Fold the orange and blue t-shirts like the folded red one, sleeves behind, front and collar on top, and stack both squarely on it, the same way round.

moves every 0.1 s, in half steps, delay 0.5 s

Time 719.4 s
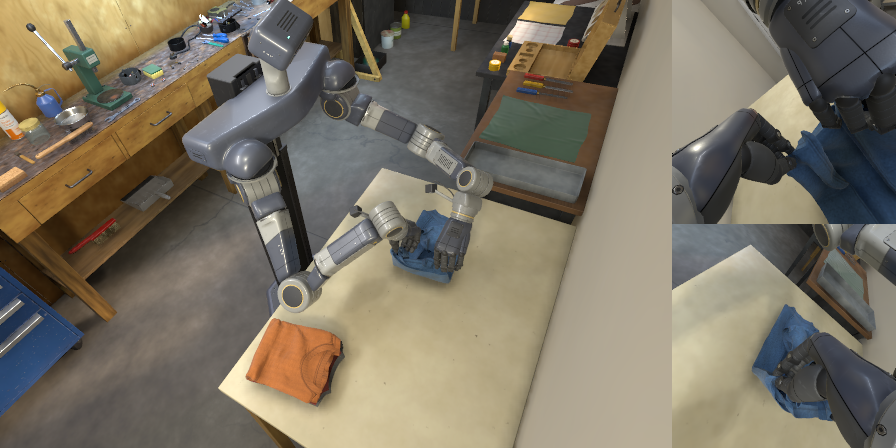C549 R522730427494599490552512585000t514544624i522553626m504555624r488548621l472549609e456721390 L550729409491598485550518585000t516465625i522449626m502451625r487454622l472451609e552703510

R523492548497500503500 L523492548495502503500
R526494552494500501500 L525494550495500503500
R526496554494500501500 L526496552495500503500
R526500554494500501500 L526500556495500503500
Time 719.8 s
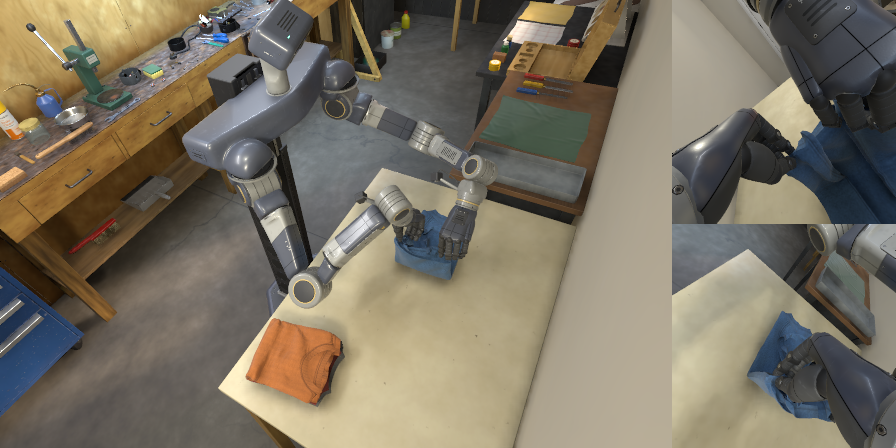C549 R526726434492599488551515585000t514544624i523553626m504555624r488548621l472549609e464717390 L554725417488598483550521584000t516464625i522449626m502451625r487454622l472451609e554704516

R526506554497500503500 L526506556495500503500e496512538
R526512552497500503500 L528512553495500503500e494512536
R524516552494500501500 L526518552495500503500e491516533
R523522550494500501500 L525522550495500503500
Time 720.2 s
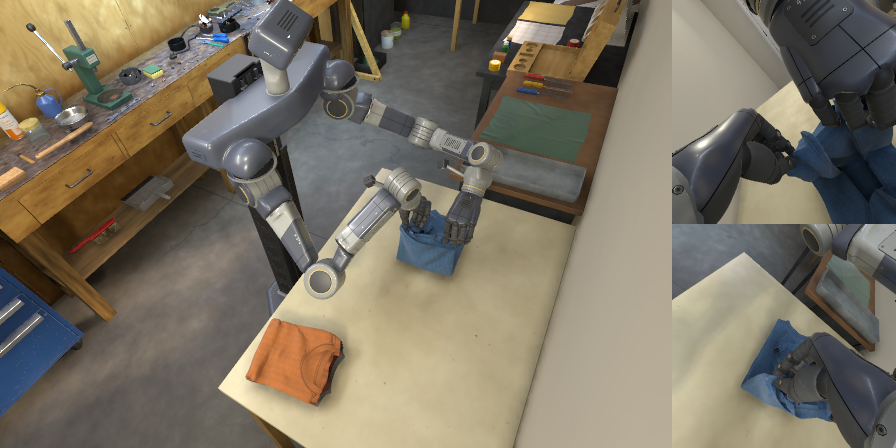C549 R531724444490598484550519584000t514544624i523553626m504555624r488548621l472549609e474712394 L559724427486597478550526582000t516464625i522448626m502451625r487454622l472451609e554707525

R523526548495500503500 L525524548495500503500
R522530544495500503500e525490529 L522528544495500503500
R519532541496500501500 L519534541495500505500
R516536537496500501500 L516536537495500503500
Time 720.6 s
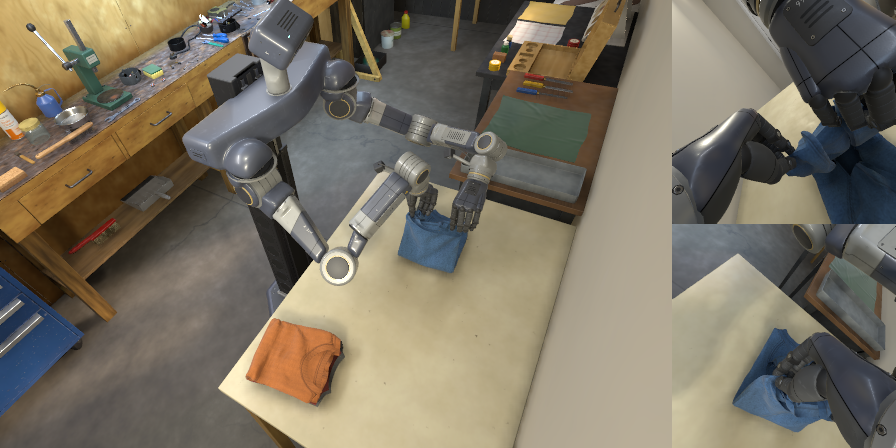C549 R538726456488597480550523584000t514544624i523553626m504555624r488548621l472549609e483709400 L566725439484595474550531581000t516464625i522448626m502451625r487454622l472451609e553710534

R515538533496500501500 L515538533495500503500
R512540528497500503500 L513540530495500503500
R511540524495500503500 L512540526497500503500
R509538521 L509538521497500503500
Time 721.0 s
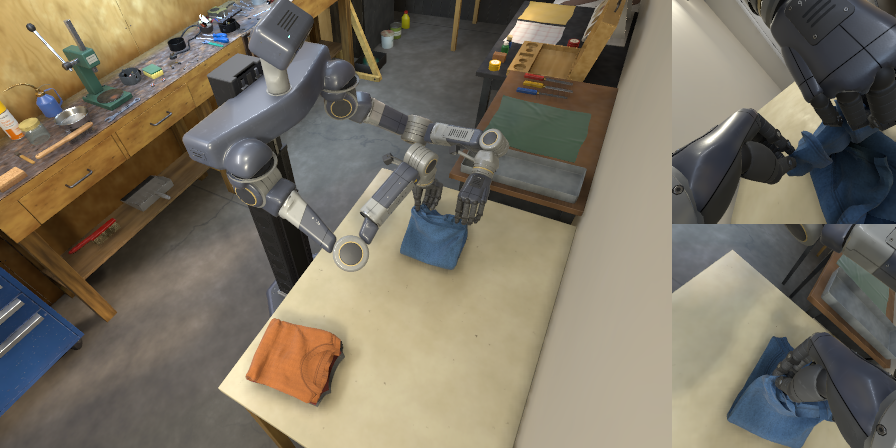C549 R543731466485596476549528582000t514544624i523553626m504555624r488548621l472549609e490707408 L571730450481593469548536580000t516464625i522448626m502451625r487454622l472451609e549715540

R506536517496500501500 L506536517497500503500
R505534513496500501500 L505534513496500501500e497504503
R504532509496502501500 L505532511496500501500e498502500
R502530508 L502530510497500503500e497502497
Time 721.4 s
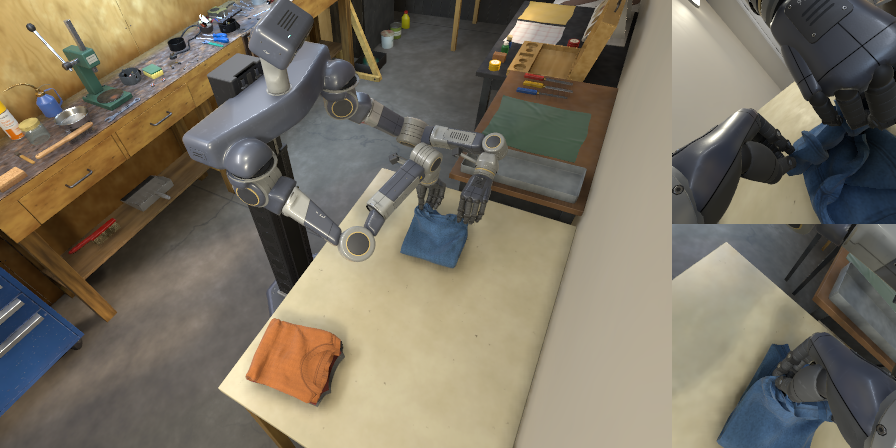C549 R547740474483595473548532581000t514544624i523553626m504555624r488548621l472549609e493707414 L575739457478591465547541578000t516464624i522448626m502451625r487454622l472451609e546719543

R499526506498500500500 L499526506
R498514502 L498514502
hold
hold
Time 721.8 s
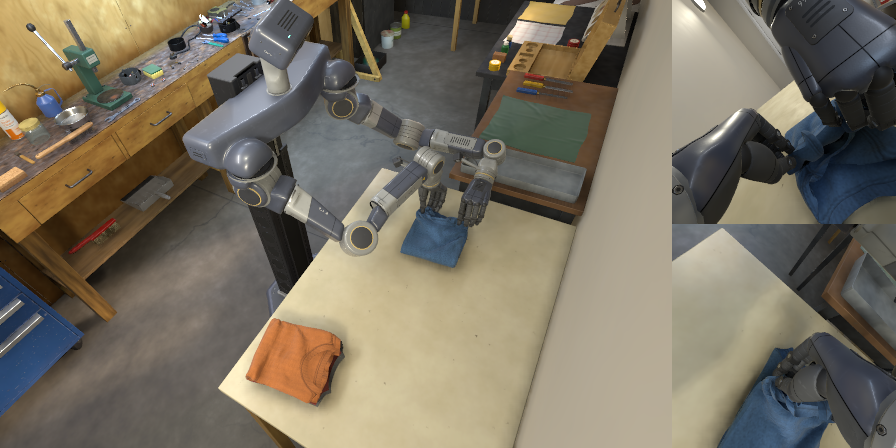C549 R549748478482593469548536580000t514544624i523553626m504555624r488548621l472549609e495708419 L577748461476589462546545577000t516464624i522448626m502451625r487454622l472451609e544721544

hold
hold
L498498498
L497496497
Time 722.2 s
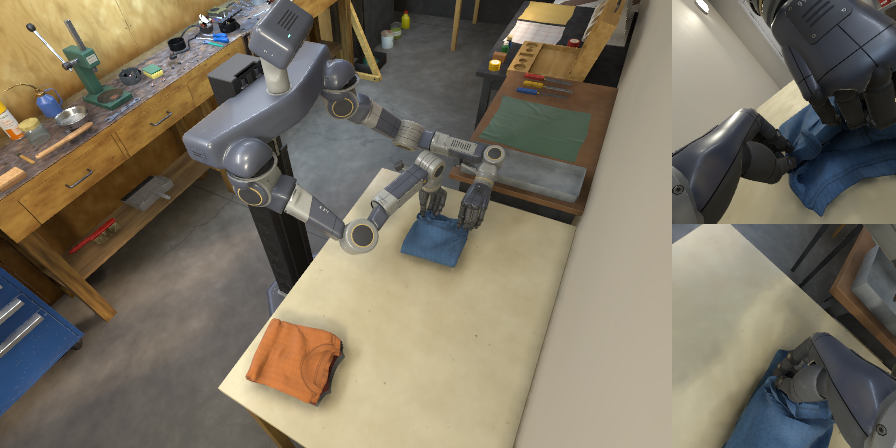C549 R550754479481593468548538579000t514544624i523553626m504555624r488548621l472549609e495709421 L578753463475588461546547576000t516464624i522448626m502451626r487454622l472451609e543722543

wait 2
L498498500498500500500
hold
L496500499
hold
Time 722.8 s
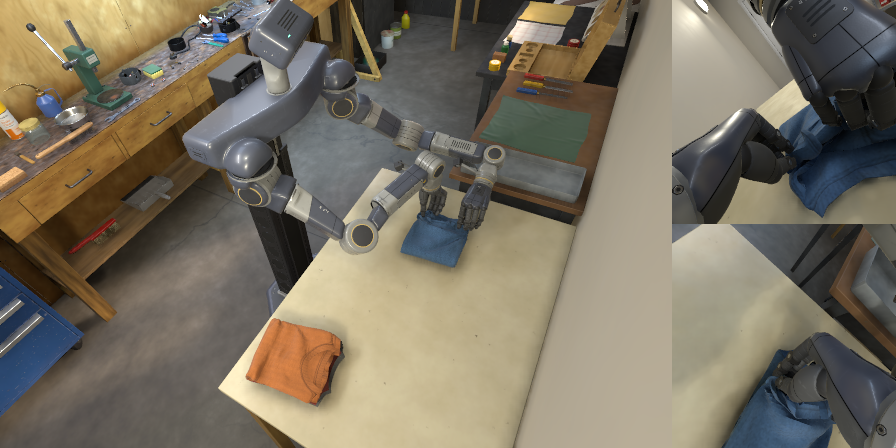C549 R550754479481593468548537579000t514544624i523553626m504555624r488548621l472549609e495709421 L578753462475589461546546576000t516464624i522448626m502451626r487454622l472451609e543722543

hold
R496498499502500500500t506535479m501491496l500501500 L498498500503500497500t504460479i496526487m503511494r500499500
R496498499505500497500t504521489i497488494m500499498r499508502l499506501 L498498500507500494500t502474488i498514494m502502497r499491501l498493501
R498498498507500494500t502493499i499510500m500512501r499517502l498518501 L498500498507500494500t499499498i499492499m500484501r498479501l498483501
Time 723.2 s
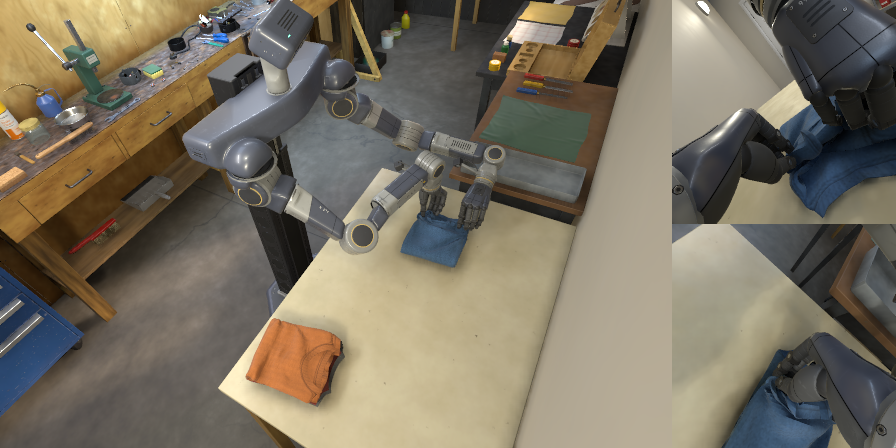C549 R550754479481593468548537579000t514544624i523553626m504555624r488548621l472549609e495709421 L578753463475588460546547575000t517464624i522448626m502451626r487454622l472451609e543722543

R498500498509500494500t501475501i499515499m500514501r499529502l500525500 L498500498509500494500t498517500i499480500m500480500r499477500l499476500
R498500500511500494500t503471502i500521499m500517501r500520499l501518499 L496500501509500494500t498522501i499478499m501477500r500480499l501482500
R498500500511500494500m500512500 L498500502509500494500t499520501i499481499m501485499r502488499l501490499
R498500500511500494500t500491500i500508500m500507500l501505499 L498498502511500494500t500508500i499493499m500493499l502494499
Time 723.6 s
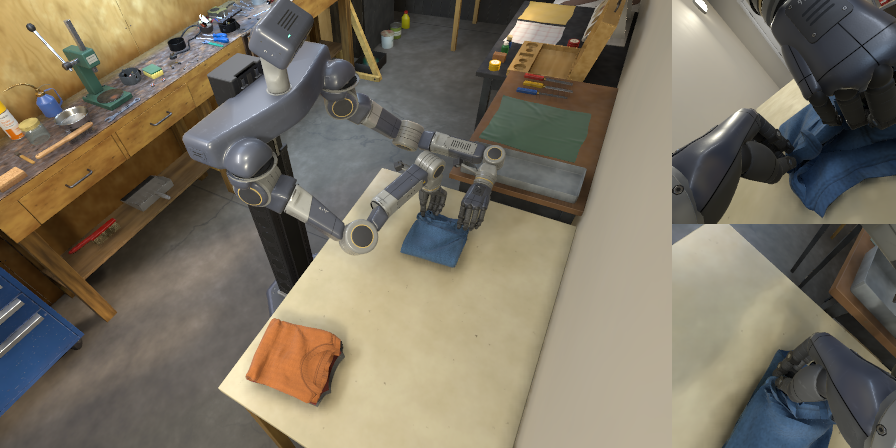C549 R550754479481593469548536580000t514544624i523553626m504555624r488548621l472550609e495710421 L578753463476589462546545576000t517463624i522448626m504450626r487453622l472451609e543722543

R498500502511500494500t500499500m500502500 L498498502512500491500t500501500m500499500
R500500502511500494500 L499500504512500491500m500501500
R499500504513500493500 L501500504512500491500t500499500i500501500
R499500506513500493500l500501500 L501500504512500491500
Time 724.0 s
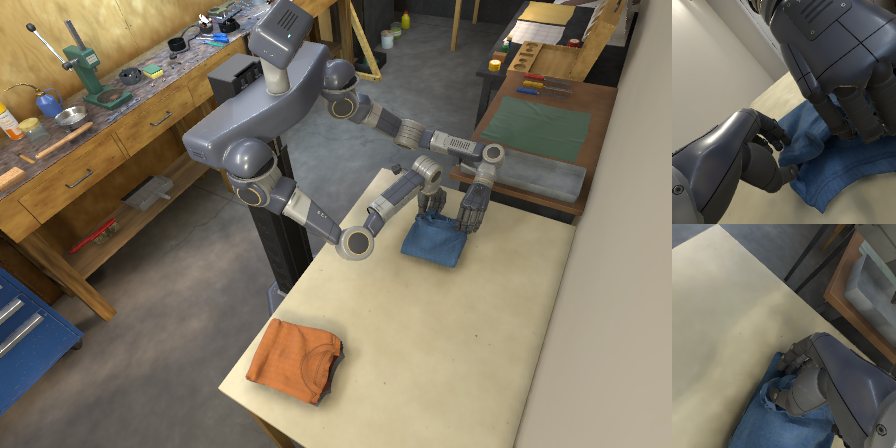C549 R550754480486596476549528582034t515522624i521571625m504571625r487574623l472573610e492712419 L578754463480592467548538579036t515479625i522428626m504428626r486428622l471427610e544721544

R501500504513500493500e485512489 L499500506512500491500
R501500506514500491500 L499498506514500491500
R501500506514500491500 L501498506514500491500
R501498506513500493500 L501498506513500493500
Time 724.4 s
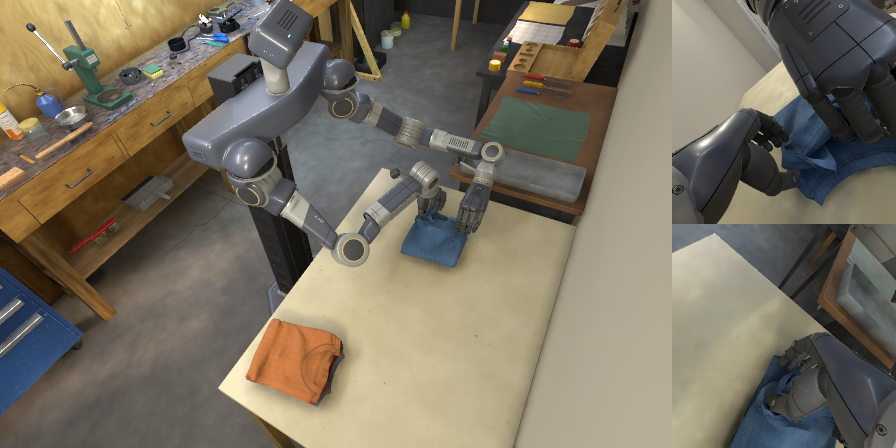C549 R551754480490598484551519584042t515518624i521576625m504575625r487575622l473577609e488716416 L579754464486596476550528582043t515482625i521424625m504424625r488424622l473423609e545720545

R501498506509502494500 L502498508511500494500
R504500509507502494500 L502498508509500494500e509486504
R505498511505500497500 L503500512507500494500
R503498512503500497500 L505498511505500497500
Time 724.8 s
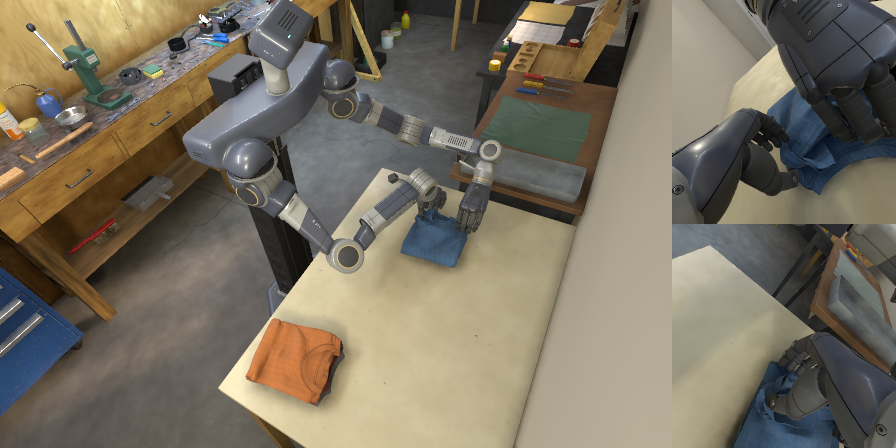C549 R552755482496600494551507586042t515518624i521575625m504575625r487575622l472578609e485719414 L580754466492599486551516584042t515482624i521424625m504425625r488424622l473423609e546718545

R505500513503500497500 L505498513505500497500
R505500513503500497500 L505498513505500497500
R505498513503500497500 L505498513505500497500
R505498513503500497500 L505500513505500497500
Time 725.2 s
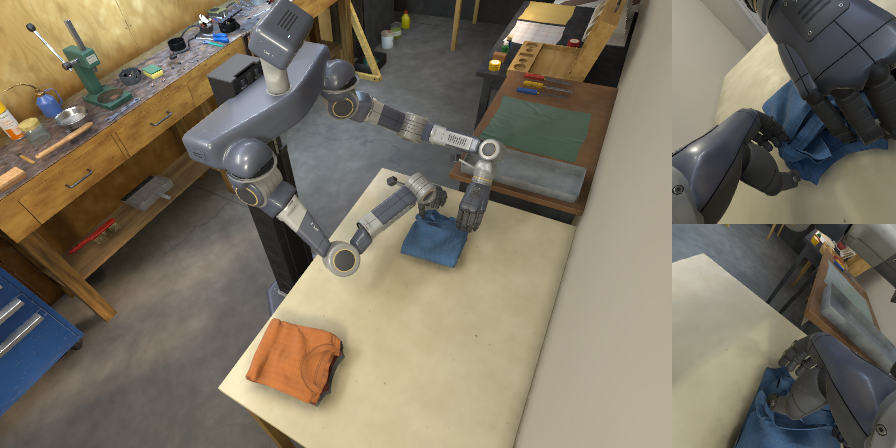C549 R553755484501600501552499585042t515518624i521575625m504575625r487575622l472578609e482722414 L581754468497600494552507585042t515482624i521424625m504425625r488424622l473423609e547716546

R505498513 L505500513505500497500
R505500513504500499500 L505498513505500497500
R505498513 L505498511503500497500
R505498511502500498500 L504498509503500497500
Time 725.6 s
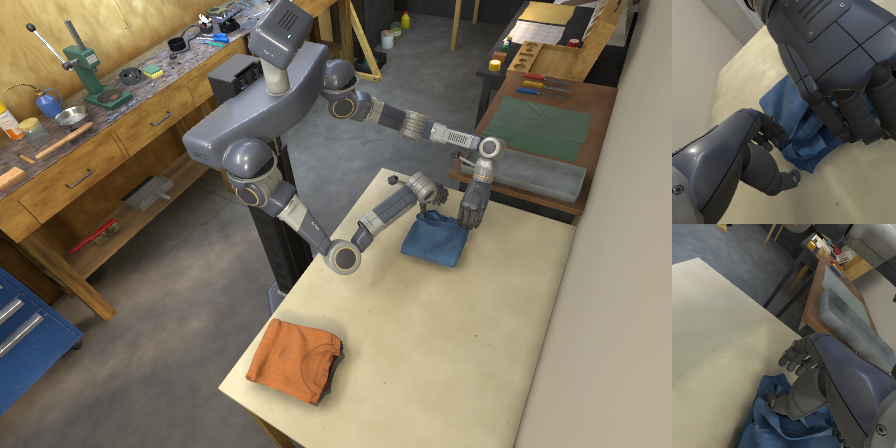C549 R555755487502600504552496585042t515518624i521575625m504575625r487575622l472578609e483722416 L583754471499600498552502585042t515482624i521424625m504425625r488424622l473423609e548715547

R504498507502500498500 L504498509
R501498504
L498498500502500500500
hold
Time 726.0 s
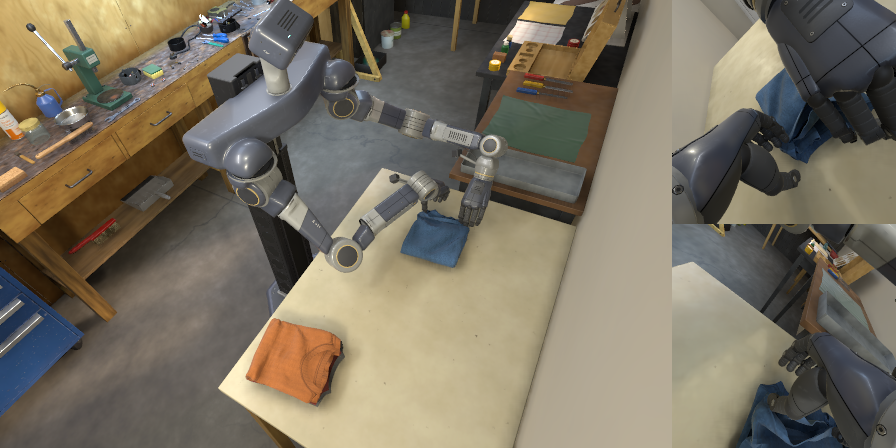C549 R556755491503600506552493585042t515518624i521575625m504575625r487575622l472578609e484722418 L585754474502600502552497585042t515482624i521424625m504425625r488424622l473423609e549714548

hold
hold
hold
hold
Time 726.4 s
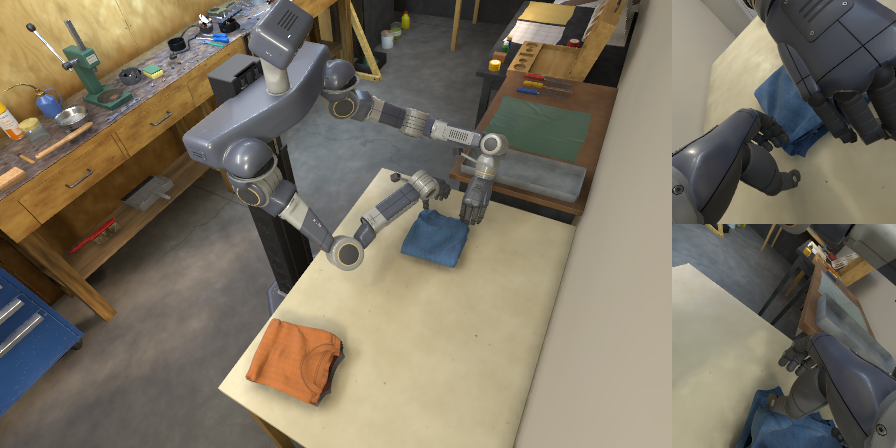C549 R558755492504600507552492585042t515518624i521575625m504575625r487575622l472578609e484722419 L586754476503600503552496585042t515482624i521424625m504425625r488424622l473423609e549713549

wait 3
R495484495498500500500t500498500i500502500m500502500r500503500l500502500 L495484495498500500500t500502500i500498500m500498500r500498500l500497500
R492470490496500501500 L492470492494500501500
R491464486496500501500 L491464488495500503500
R488466482495500503500 L490466484495500503500
R487474476 L487474476495500503500
R483484471498500502500e493494479 L484484473e506494490
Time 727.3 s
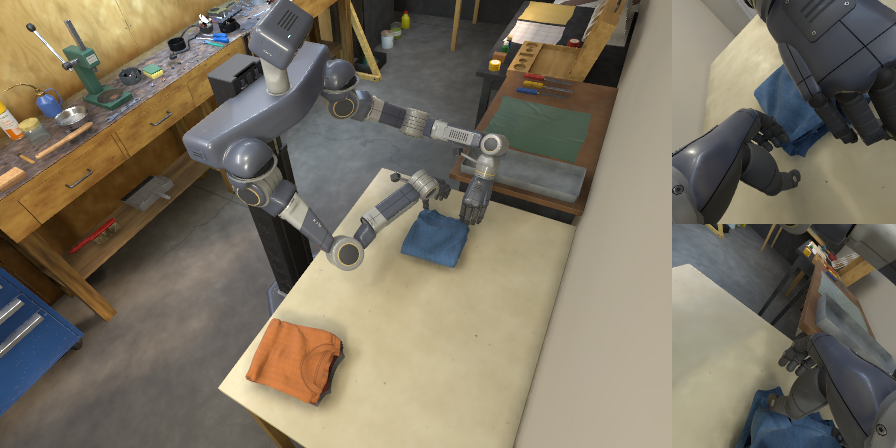C549 R557754492504600507552492585042t515518624i521575625m504575625r487575622l472578609e484722419 L586754476502600504552495585042t515482624i521424625m504425625r488424622l473423609e549713548

R478492464 L480492465e507494486
R475494458498500500500 L477494458
R471496451 L471494453
R468496446 L471494449
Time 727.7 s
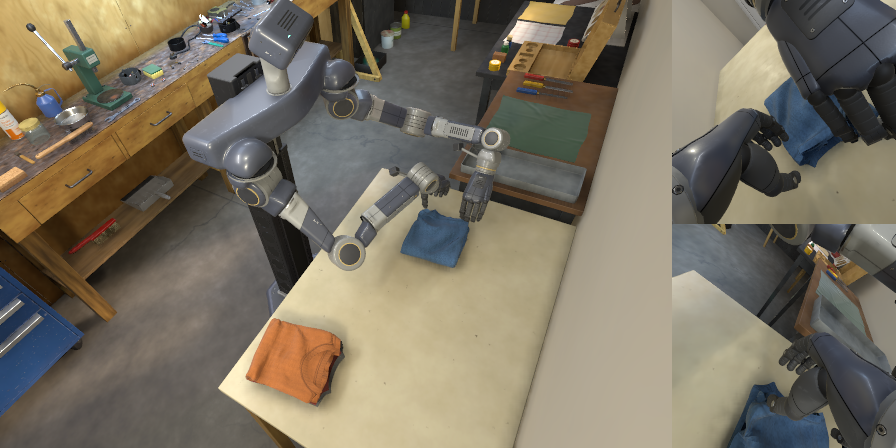C549 R556747489502600503552496585046t515517624i521577625m504577625r487578622l472580609e486719417 L584747472500600499552500585046t515484624i521423625m504423625r488422622l473420609e550712548

R465498444 L470496447
R467498444 L470498445
R468498446 L470498447
R471498449e464508475 L473498451e506492470
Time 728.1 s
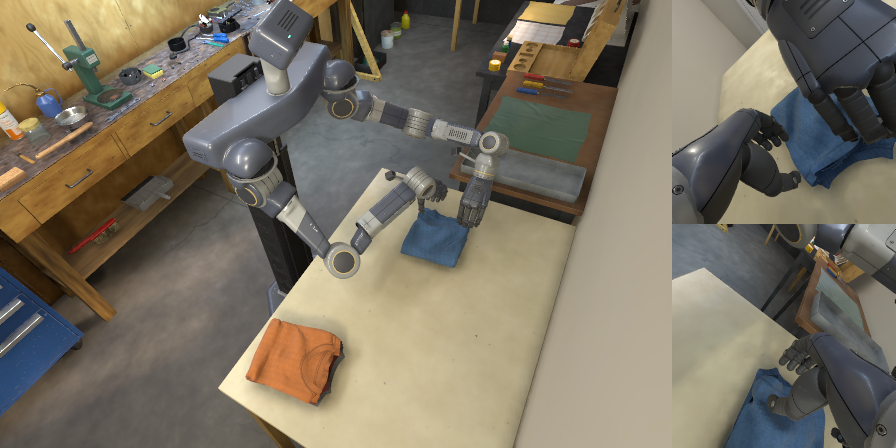C549 R551745480502600502552497585046t515517624i521577625m504577625r487578622l472580609e482720412 L580745464500600499552501585046t515484624i521423625m504423625r488422622l473420609e551711545

R474502455 L476502456
R475504458 L477506462
R478512464 L480512465
R481518467 L481516469
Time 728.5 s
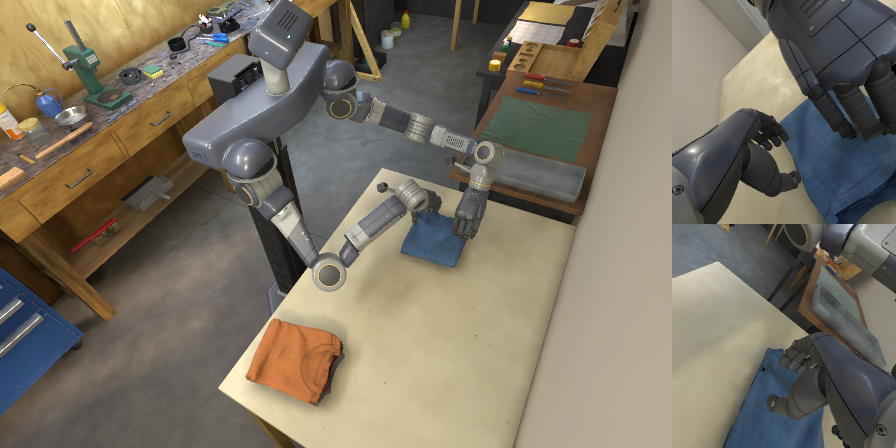C549 R544745468502600502552497585046t515517624i521577625m504577625r487578622l472580609e473724406 L574745452500600499552501585046t515484624i521423625m504423625r488422622l473420609e552711538

R483518471 L484518473
R487516478 L488516480
R492510490 L492508490
hold
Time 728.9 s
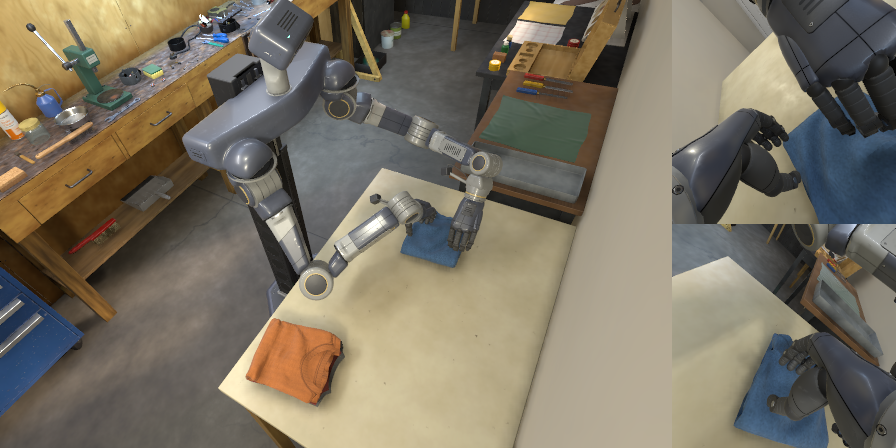C549 R539746458502600503552497585046t515517624i521577625m504577625r487578622l472580609e465727402 L569746443500600499552501585046t515484624i521423625m504423625r488422622l473420609e552711532

R498498500
hold
hold
hold
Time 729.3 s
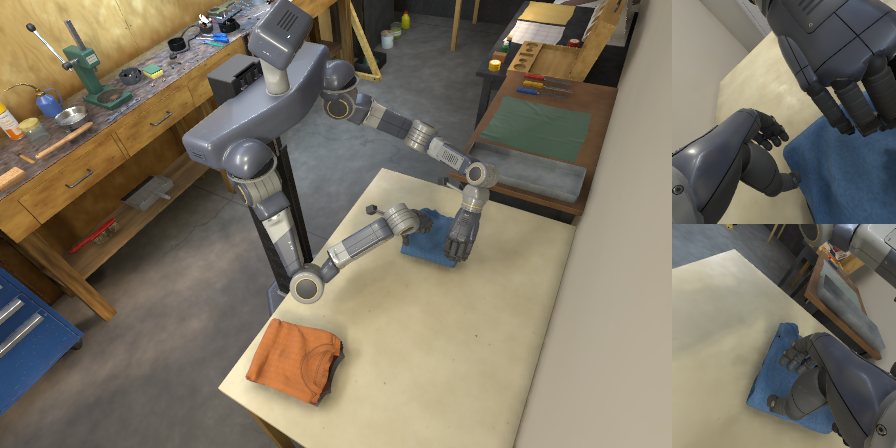C549 R536750452502600503552497585046t515517624i521577625m504577625r487578622l472580609e459730401 L566750437500600499552501585046t515484624i521423625m504423625r488422622l473420609e552712527

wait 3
R498516502500498500500 L498516502500498500500
R501534504500496500500 L498532502500496500500
R501540506500494500500 L498538502500494502500
R499534506 L498534502
R498520502500498500500 L497520503500498500500
hold
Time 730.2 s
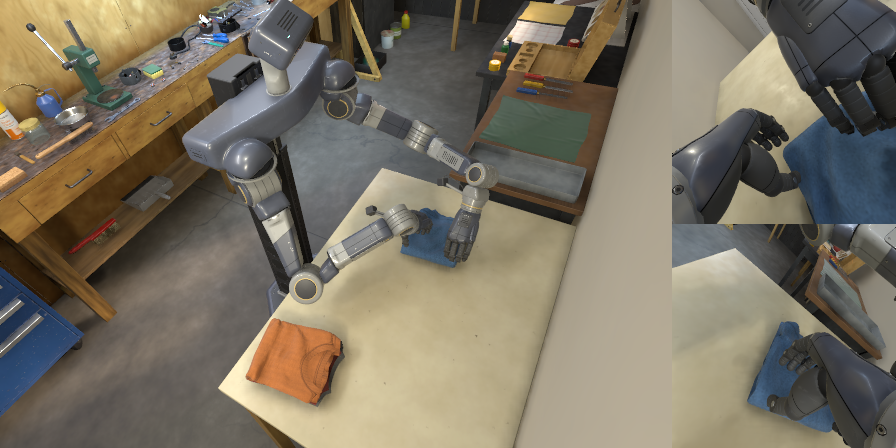C549 R536750452501600502552497585046t515517624i521577625m504577625r487578622l472580609e459730401 L566750437500600499552501585046t515484624i521423625m504423625r488422622l473420609e551712527

L498500500
Le504494501
Rt499499500
hold
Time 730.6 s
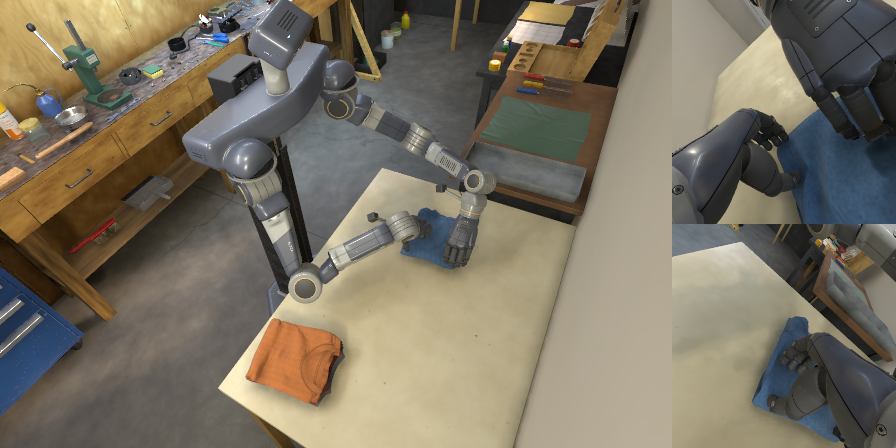C549 R536758453501600502549497587046t515517624i521577625m504577625r487578622l472580609e457732403 L566757437499600499549502587046t515484624i521423625m504423625r488422622l473420609e549716528

hold
hold
R498500502
R498502502
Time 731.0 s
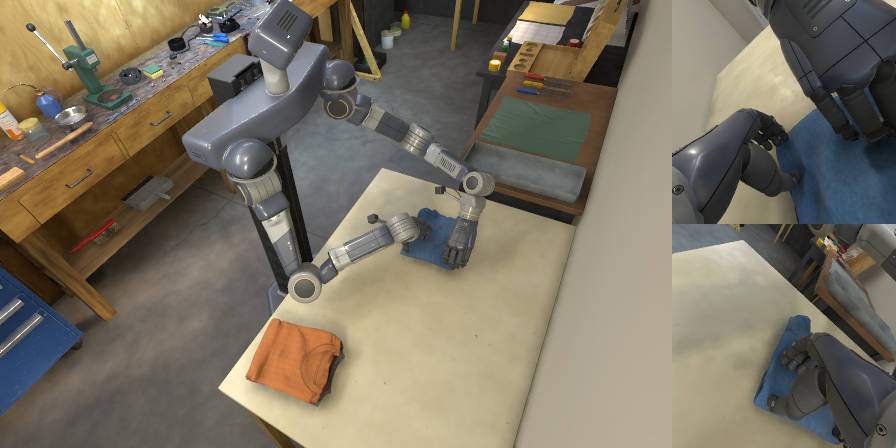C549 R536759453501600502549497587046t515517624i521577625m504577625r487578622l472580609e457732403 L566758437499600499549502587046t515484624i521423625m504423625r488422622l473420609e549716528

hold
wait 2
Rt501500500
R500502500 L498502500
R500504500 L498504500
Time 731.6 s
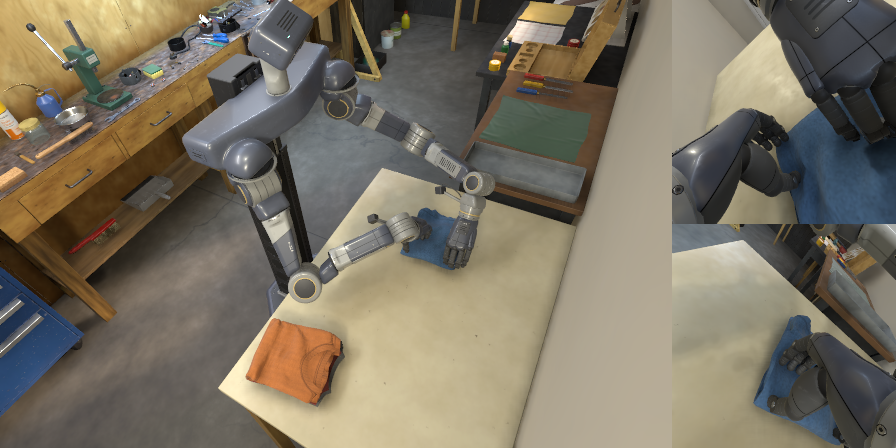C549 R536759453501600502549497587046t515516624i521577625m504577625r487578622l472580609e457732404 L566758437499600499549502587046t515484624i521423625m504423625r488422622l473420609e549715528

R498504500 L498504502
Rr501500500
R498504500 L498504500
hold
R498506500 Lt500501500i501500500
Rr500499500 L500504502
Rt500499500m501501501
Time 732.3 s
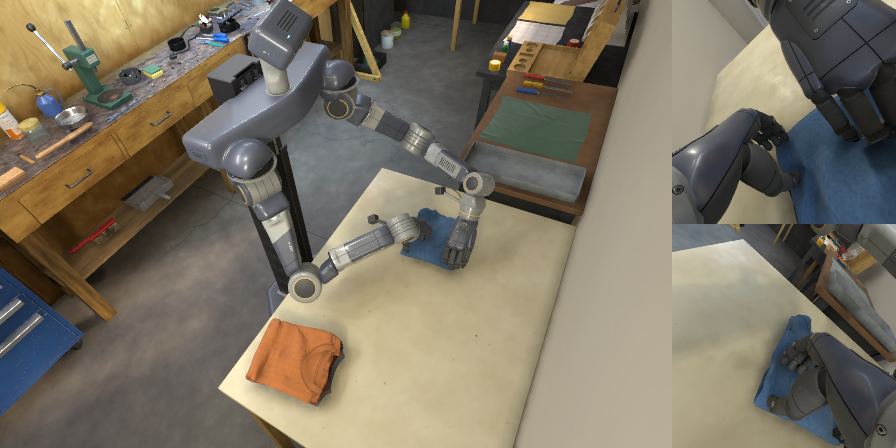C549 R536759453501600502549497587046t515516624i521577625m504577625r487578622l472580609e457732404 L566759437499600499549502587046t515484624i521423625m504423625r488422622l473420609e549716528

Li500500501
hold
hold
hold
Rm500501500 Lt501501500
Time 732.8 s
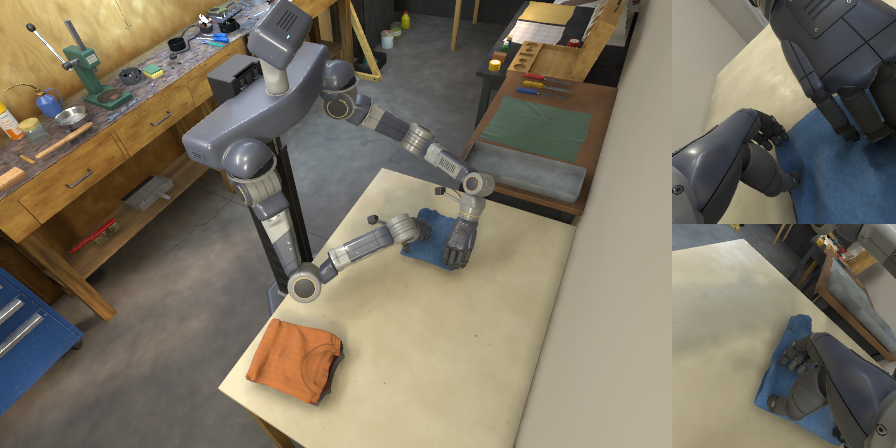C549 R536759453501600502549497587046t515517624i521577625m504577625r488578622l472580609e457733404 L566759437499600499549502587046t515483624i521423625m504423625r488422622l473420609e549716528

Rt500504500i500495500m499495500r500495500l500495500 Lt500496500i500507499m500505500r500505500l500505500
L498506502
R498506500t500504500i500495500m500495500r500495500l500495500 Lt500495500i500507499m500505500r500505500l500505500
Rt500504500i500495500m500495500r500495500l500495500 L498504500i500505500m500505500r500505500l500505500
Rt500504500i500495500m500495500r500495500l500495500 Lt501496500i500504500m500505500r500505500l500505500
R498506500t500504500i500494500m500495500r500495500l500495500 Lt501495500i500504500m500505500r500505500l500505500
Rt500505500i500494500m500495500r500495500l500495500 Li500505500m500505500r500505500l500505500
Ri500494500m500495500r500495500l500495500 Lt500495500i500505500m500505500r500505500l500505500
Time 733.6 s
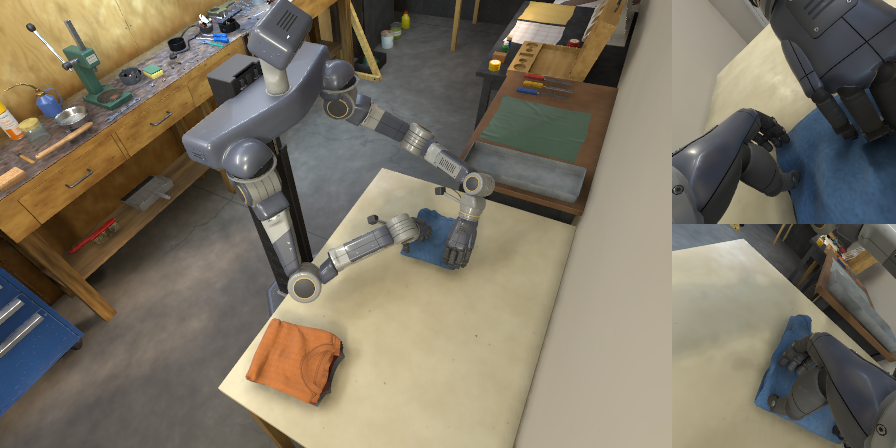C549 R536759453501600503549497587041t515518624i521574625m504574625r488574622l472576609e457733404 L566759437499600499549502587040t515482624i521427625m504426625r488426622l473424609e549716528

R500508500t500505500i500493500m500495500r500495500l500495500 Lt500494500i500505500m500505500r500505500l500505500
Rt500506500i500493500m500495500r500494500l500495500 Lt500494500i500506500m500505500r500505500l500505500
Ri500492499m500495500r500494500l500495500 L500506502t500493500i500506500m500505500r500505500l500505500
R498506498t501507500i500491499m500495500r500494500l500495500 Lt500493500i500507500m500505500r500505500l500505500
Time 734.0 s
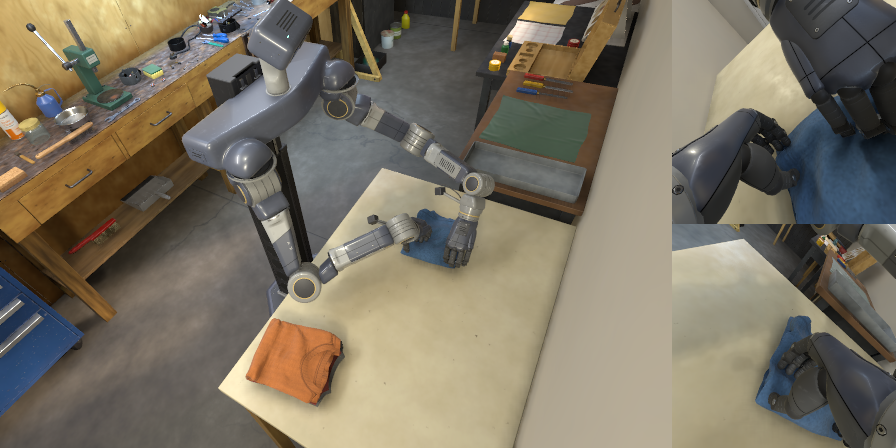C549 R536760453501600503549497587034t515520624i521569626m504569625r488569622l472570609e457733404 L566759437499600499549502587034t515480624i521431625m504431625r488431622l473429609e549716528

Rt501507500i500491499m500494500r500494500l500495500 Lt500492499i500508499m500506499r500505500l500505500
Rt501508500m500494500r500494500l500495500 Lt500497499i500508499m500506499r500506500l500505500
R498508500t501503499i500492499m500494499r500494499l500495500 L498504502i500509499m500506500r500506500l500505500
Ri500492499m500494499r500494499l500495500 Lm500505500r500506500l500505500
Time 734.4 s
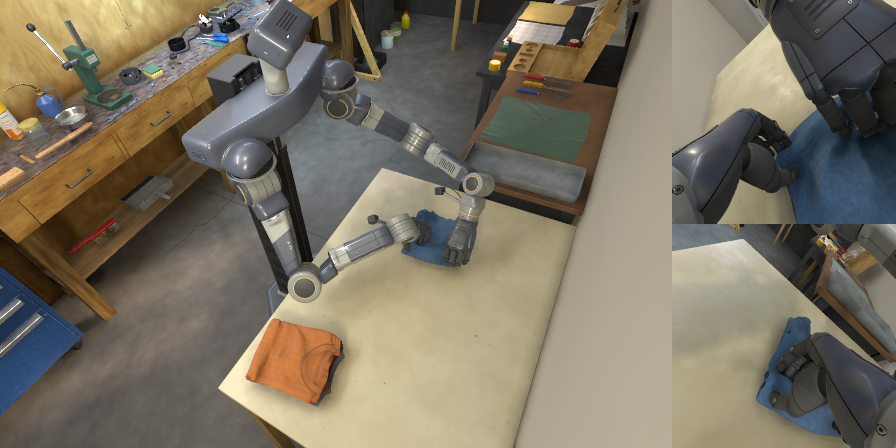C549 R536760453501600503549497587027t514522625i521564626m504564625r488563622l472564609e457733404 L566759437499600499549502587026t515477625i521436626m504436625r488438622l473436609e549716528

Ri500492498m500494499r500494499l500495500 L500506502i500508499m500506500r500506500l500505500
Ri499497499m500495500r500495500l500495500 Li500508498m500507499r500505500l500505500
R498506498m500495500r500496500l501496500 Li499503499m500507499l500505500
Rm500495500 Lm500507499
